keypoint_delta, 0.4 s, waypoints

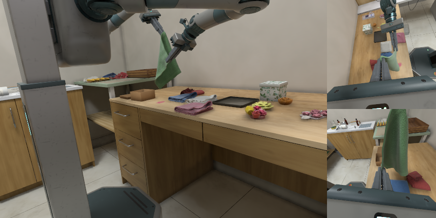R 29 -10 1117, -57 57 58, 79 21 57, 3. L 10 -168 1244, 48 82 -32, -71 14 -69, 3. Base. Camera 962, -2 23 97, 100 9 0

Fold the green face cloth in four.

R491461462518540470526539476 L468507478489504495496504500
